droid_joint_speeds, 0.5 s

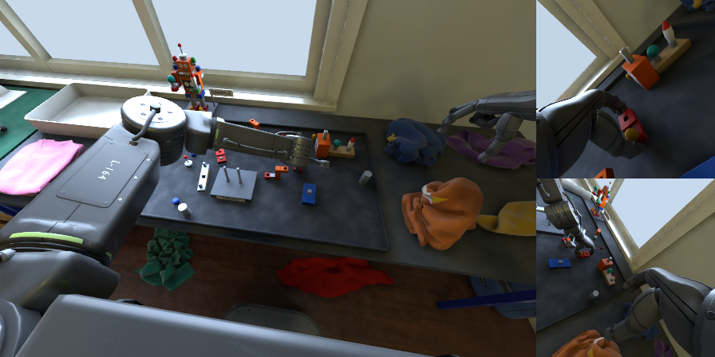R joints 115 82 -94 115 98 -69 4, 499 -319 282, 0 0 -100, 87 50 0, 69, tips 13 -1 105, 20 80 105, 6 80 105, -8 34 55, -18 33 50. L joints 88 11 -112 85 41 -62 94, 619 -26 33, 8 -1 -100, -100 3 -9, 52, tips 13 -8 105, 20 -72 105, 6 -72 105, -9 -34 52, -17 -33 47. Torso joints 607. Base. Camera 169 9 550, 58 9 -81, 14 -99 -1

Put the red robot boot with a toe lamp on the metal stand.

[0.00, 0.00, 0.00, 0.00, 0.00, 0.00, 0.00, 0.15, 0.000, 0.000, 0.000, 0.000, 0.000, 0.000, 0.000, 0.000, 0.000, 0.000, 0.000, 0.000, 0.000, 0.000, 0.000, 0.36, 0.72, 0.02, 0.92, 0.10, -0.19, -0.01, 0.53, 0.000, 0.000, 0.000, 0.000, 0.000, 0.000, 0.000, 0.000, 0.000, 0.000, -0.001, -0.006, -0.002, -0.002, -0.006, 0.000, 0.000, 0.000, 0.000]
